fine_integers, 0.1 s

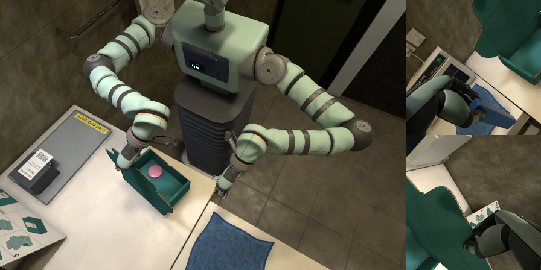R 542 -5 1118, -4 -34 -94, 99 -14 1, 0, tips 13 34 104, 17 44 105, 3 44 104. L 440 261 1033, 0 -1 -100, -99 14 0, 9, tips 13 -28 104, 20 -49 105, 2 -50 105. Base. Camera 656 327 1757, -42 -26 -87, -50 87 -2
54156,-524,111802,21823,18864,-3695,0,1309,3422,10409,1706,4405,10540,347,4407,10426,43965,26056,103305,20514,-23723,42,925,1283,-2755,10435,2028,-4871,10544,235,-5009,10514,0,0,0

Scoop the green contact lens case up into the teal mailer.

53661,-421,113359,21838,18878,-3730,0,1658,6025,9051,1568,2623,9664,353,3742,10080,43963,26062,103358,20516,-23731,47,0,1616,-5386,9285,1635,-3110,9746,325,-4147,10090,-1,4,2
